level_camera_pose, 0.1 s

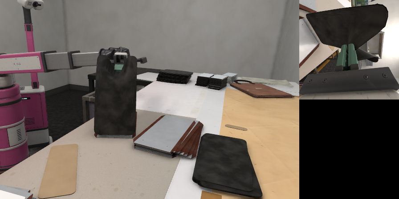R -116 159 882, 3 21 -98, 1 -98 -21, 3. Camera 377, 1 29 96, 100 -4 0
R471540470503521402501402479003

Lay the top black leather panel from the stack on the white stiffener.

R471543473503520402501402480000
